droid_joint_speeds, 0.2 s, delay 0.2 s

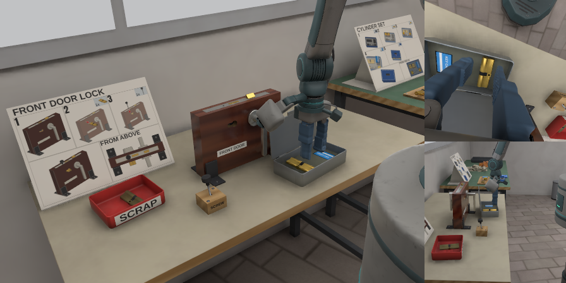R joints 19 56 103 7 23 -30, 537 -161 865, -1 5 -100, -9 99 5, 44. Torso joints 326. Camera -143 516 1379, 79 -43 -44, -51 -86 -7

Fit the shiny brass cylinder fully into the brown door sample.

[0.00, 0.02, -0.02, 0.00, 0.01, 0.00, 0.52, 0.000]
